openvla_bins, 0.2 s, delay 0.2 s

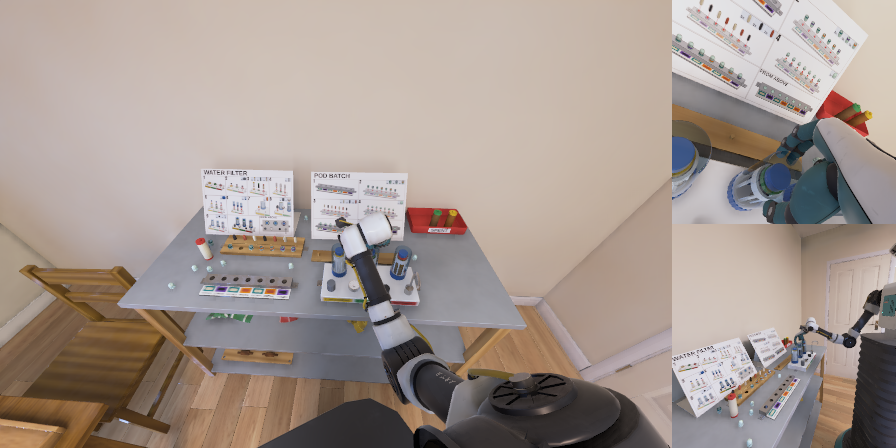R 123 93 775, 0 77 64, 35 -60 72, 49, tips 13 14 124, 24 78 125, 5 77 125, -10 40 58, -21 40 53. Base. Head -22 40. Camera 723, 0 -76 -64

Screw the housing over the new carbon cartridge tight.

128 128 128 128 189 179 90 129 128 128 128 128 128 128 128 128 128 129 127 128 128 128 128 128 128 128 128
